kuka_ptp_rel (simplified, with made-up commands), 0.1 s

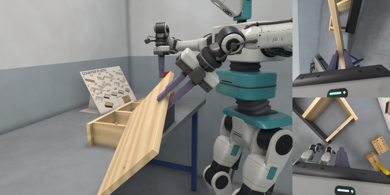R joints 83 66 -63 123 -81 109 -123, 360 -291 246, 0 0 -100, 0 -100 0, 0. L joints 110 72 -112 98 116 -42 -97, 576 290 249, 53 -51 -68, -71 17 -68, 19. Torso joints 369. Base. Camera 846 972 420, -29 -93 -21, -95 30 -3

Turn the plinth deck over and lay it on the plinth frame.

R: PTP_REL {A1 -0.31, A2 0.30, A3 0.01, A4 0.13, A5 -0.19, A6 -0.26, A7 -0.24}
R: GRIP(0.2)
L: PTP_REL {A1 -6.26, A2 -2.33, A3 12.77, A4 -2.06, A5 -6.25, A6 -12.55, A7 7.80}
L: GRIP(0.0)
SET_torso({t1 1.5})
